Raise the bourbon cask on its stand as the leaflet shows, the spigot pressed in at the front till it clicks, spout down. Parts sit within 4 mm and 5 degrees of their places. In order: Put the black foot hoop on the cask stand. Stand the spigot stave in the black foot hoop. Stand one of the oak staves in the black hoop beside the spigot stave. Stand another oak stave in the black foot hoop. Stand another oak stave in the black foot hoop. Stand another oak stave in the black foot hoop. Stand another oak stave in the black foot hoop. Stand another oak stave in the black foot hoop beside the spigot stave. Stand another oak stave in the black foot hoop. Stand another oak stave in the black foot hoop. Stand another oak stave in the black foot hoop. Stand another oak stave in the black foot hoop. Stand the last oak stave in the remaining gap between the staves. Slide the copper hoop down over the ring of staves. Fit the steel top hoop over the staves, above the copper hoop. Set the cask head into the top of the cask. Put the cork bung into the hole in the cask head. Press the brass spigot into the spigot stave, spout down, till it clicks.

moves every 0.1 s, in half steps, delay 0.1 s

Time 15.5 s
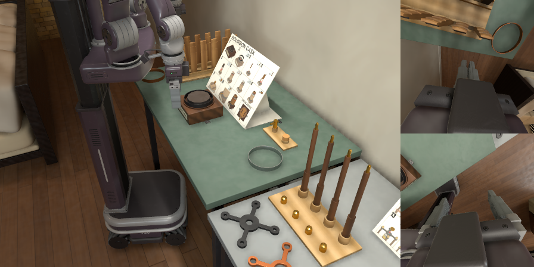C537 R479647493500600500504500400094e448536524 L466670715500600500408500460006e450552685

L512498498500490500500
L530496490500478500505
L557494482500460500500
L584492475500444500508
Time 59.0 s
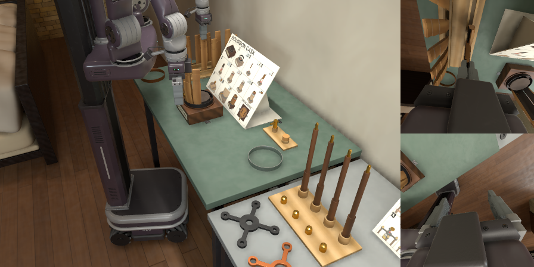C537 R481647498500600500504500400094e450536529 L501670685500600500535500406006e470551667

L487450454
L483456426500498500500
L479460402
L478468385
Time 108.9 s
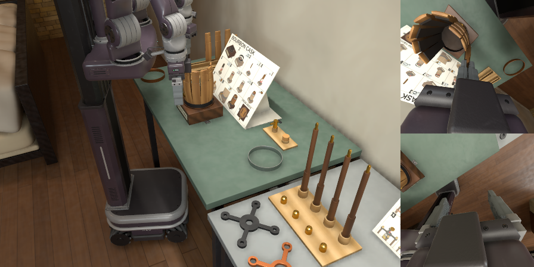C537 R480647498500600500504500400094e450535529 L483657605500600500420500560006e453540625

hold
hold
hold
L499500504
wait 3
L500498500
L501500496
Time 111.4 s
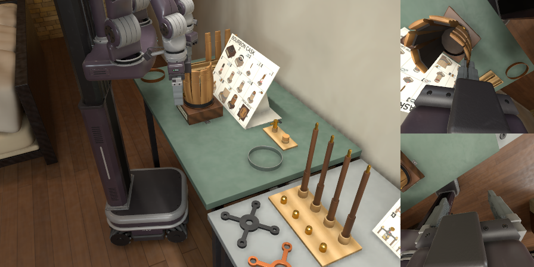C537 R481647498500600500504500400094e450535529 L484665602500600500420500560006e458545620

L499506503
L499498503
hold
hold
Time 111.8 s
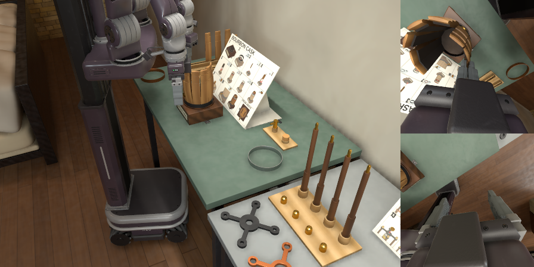C537 R480647498500600500504501400094e450535529 L483666602500600500420500560006e459546620

hold
hold
hold
L497500503500500500510
hold
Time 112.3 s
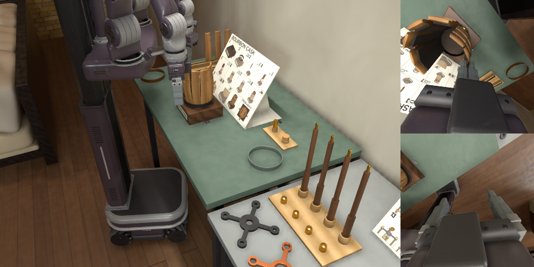C537 R481647498500600500504501400094e450535529 L484666602500600500420500560009e459546620

hold
hold
L500498500499500498508
L505498496
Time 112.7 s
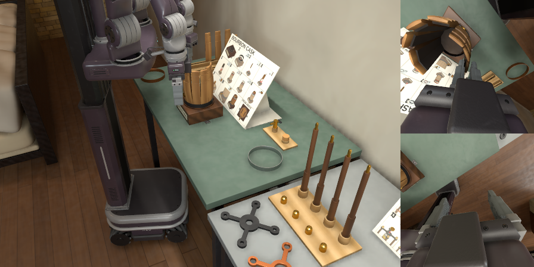C537 R481647498500600500504501400094e450535529 L483666602500600500420500560024e459546620

L507498496
hold
hold
hold
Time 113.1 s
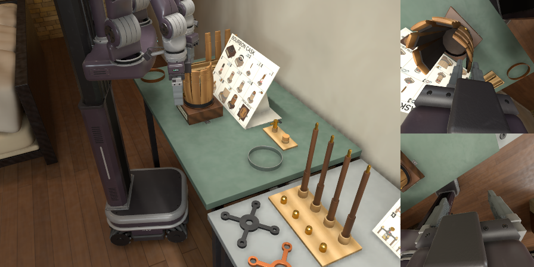C537 R481647498500600500504501400094e450535529 L485666601501600500420501560024e459546619

L499496503
L499484503
L499472504500498500500
L502472518500490500500
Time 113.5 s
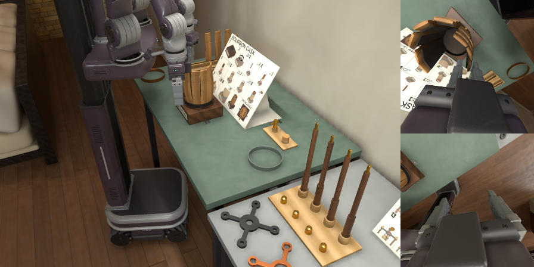C537 R481647498500600501504501400094e450535529 L485664601501600500420501560024e458545620

L505480536500478500500
L511492568501456502500
L517502598501436502500
L521510617500422500500
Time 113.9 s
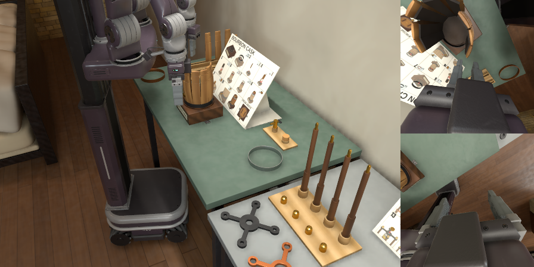C537 R480647498500600501504501400094e450535529 L487660611500600500408500539024e457542626

L523512623502418499500
L523514625504418499500
L521516625504418501500
L523516625504416501500
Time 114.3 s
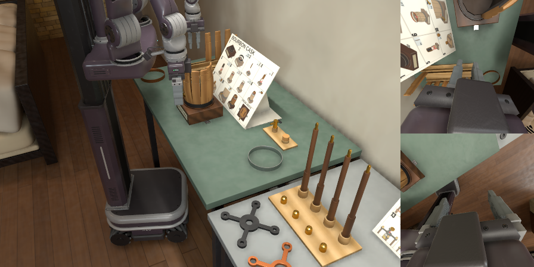C537 R481647498500600501504501400094e450535529 L493664640500600499403500474024e462543642

L524516629504414501500
L524516629504416499500
L524516627504418499500
L524514627504416501500
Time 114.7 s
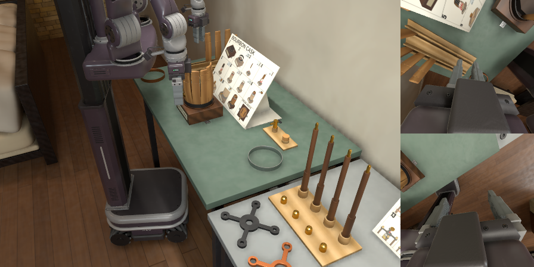C537 R481647498500600501504501400094e450535529 L497667664500600499431499428024e467547653

L523514625503416501500
L524514627504416501500
L523512625504418501500
L522510621504422499500
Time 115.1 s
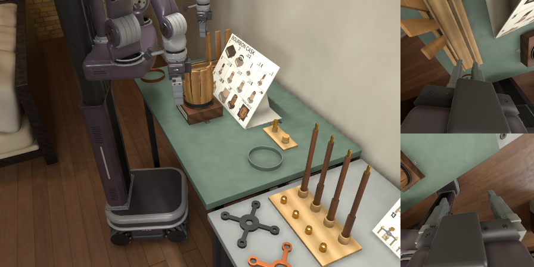C537 R481647498500600501504501400094e450535529 L503670690499600499484499401024e470553669

L521510613504428499500
L514508584503444501500
L508504552503464501500
L504500526504482499500
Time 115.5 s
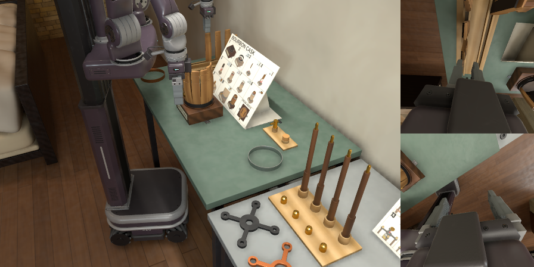C537 R481647498500600500504500400094e450535529 L506672710499600499531499405024e472561681

hold
L500498500502498499500
hold
hold
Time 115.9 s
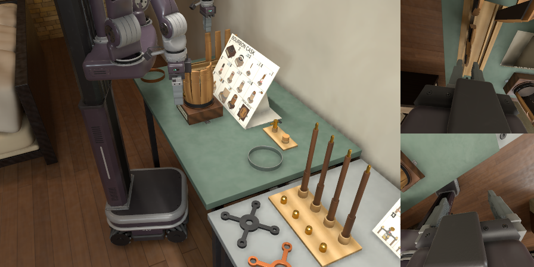C537 R481647498500600500504500400094e450535529 L507672712500600500536500407024e473562683

L497498499
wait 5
L497498499
hold
hold
L497510499
L499520498
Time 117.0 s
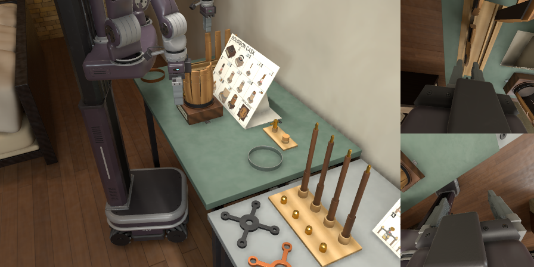C537 R481647498500600500504500400094e450535529 L507672712500600500536500407024e473562682

L499526498
L499524498499500498500
L497514499
hold
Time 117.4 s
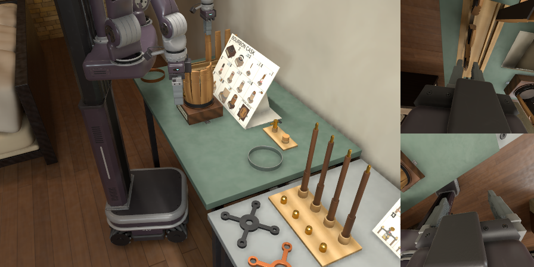C537 R481647498500600500504500400094e450535529 L507677712500600500536500407024e474565684

hold
L497498499500500500476
hold
hold
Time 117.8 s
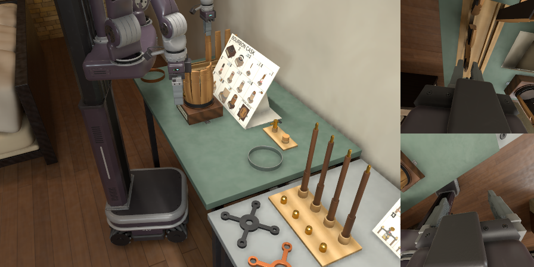C537 R481647498500600500504500400094e450535529 L507677712500600500536500407006e474566684

hold
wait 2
L498482501
L497464499
L498450492500496500500
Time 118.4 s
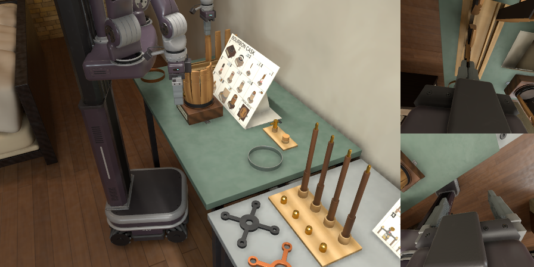C537 R481647498500600500504500400094e450535529 L507676712500600500536500407006e474565684

L495444485500494500500
L490446470500488500500
L487450452500480500500
L482456424500468500500
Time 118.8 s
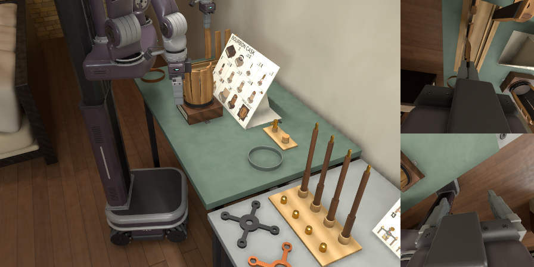C537 R481647498500600500504500400094e450535529 L506666709500600500540500408006e470557679

L478460400500458500500
L475468382499452503500
L472474374499448503500
L474482372498446501500
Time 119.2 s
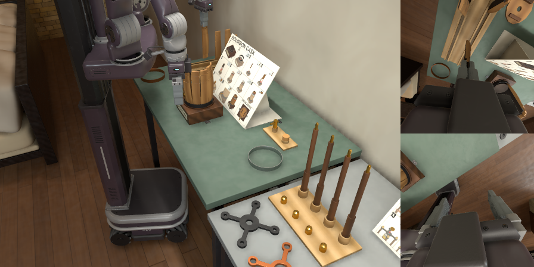C537 R481647498500600500504500400094e450535529 L502657686500600501568501427006e463545662

L476488371497446499500
L479492370498446501500
L488496370498446501500
L500498370496446499500
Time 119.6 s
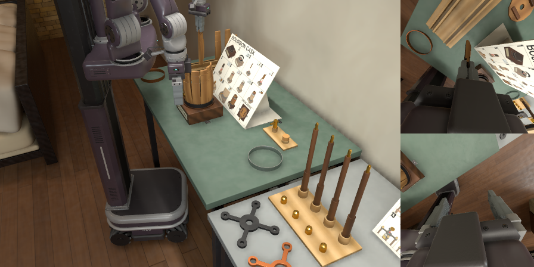C537 R481647498500600500504500400094e450535529 L498655662500600502589501454006e459541651

L511498370496446499500
L522500373497446499500
L531500374497448499500
L536500377497448499500
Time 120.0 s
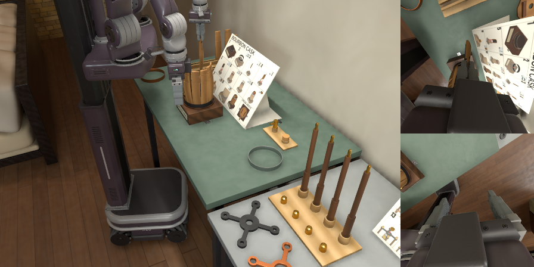C537 R481647498500600500504500400094e450535529 L500655634500600502600500492006e460541639

L537502379497450499500
L534506397497458499500
L527510420497468499500
L519508441497476499500
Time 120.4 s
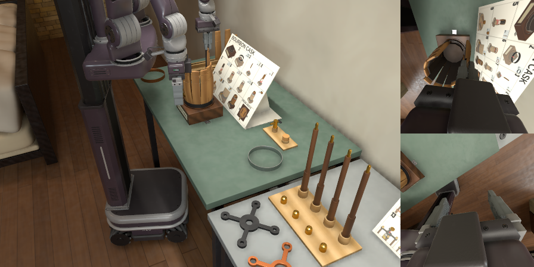C537 R481647498500600500504500400094e450535529 L507655610500600502596500527006e466545627

L512506460497482499500
L505504482
hold
hold
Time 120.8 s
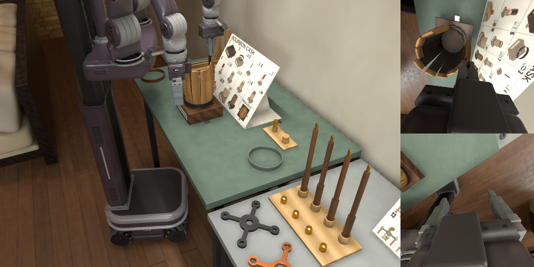C537 R481647498500600500504500400094e450535529 L510657600500600500592500539006e469548622

L499498503
hold
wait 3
L497498505
hold
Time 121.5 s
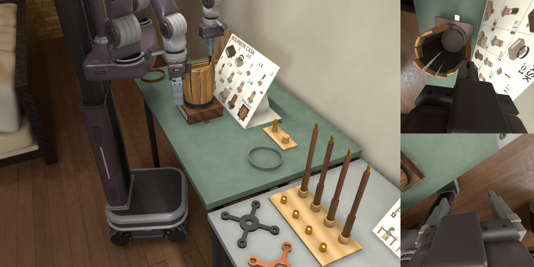C537 R481647498500600501504501400094e450535529 L511657600500600500592500539006e469548622

hold
hold
L498498501
L495500497
L492502494497498499500
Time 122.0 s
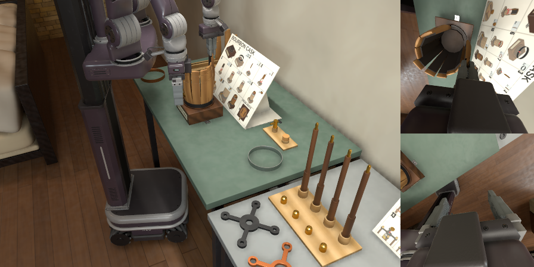C537 R481647498500600500504501400094e450535529 L511657601500600500592500539006e469548622

L490504495
L490504495
L492506496
L495508497
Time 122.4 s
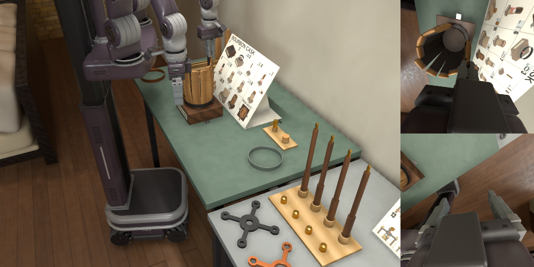C537 R481647498500600500504500400094e450535529 L509658599500600499592500540006e468549621

L496508499
L496508501
L499510503
L499510503
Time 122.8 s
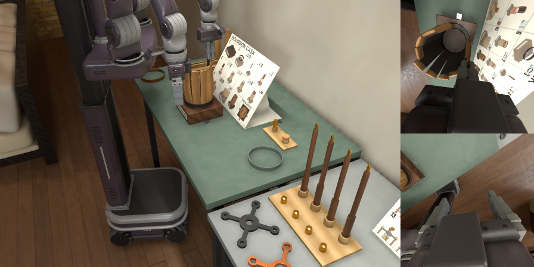C537 R481647498500600500504501400094e450535529 L509660598500600499592500540006e469550620

L499510503
L498510501
L498508501
L498508501
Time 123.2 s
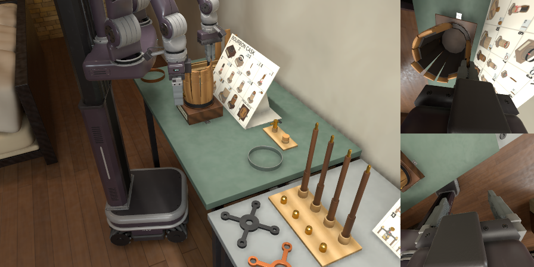C537 R481647498500600500504501400094e450535529 L509663598500600499592500540006e470551620

L498510501
L498510501
L499510503
L499506503
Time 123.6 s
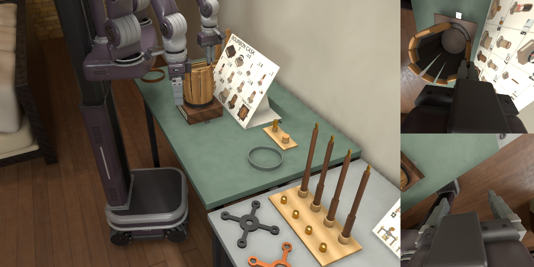C537 R481647498500600500504501400094e450535529 L509665598500600499592500540006e471552619

L499498503
hold
hold
hold
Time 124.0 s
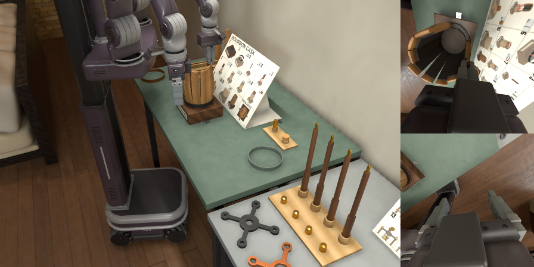C537 R481647498500600501504501400094e450535529 L509665598500600499592500540006e472553619

hold
hold
L497498503500500500510
hold
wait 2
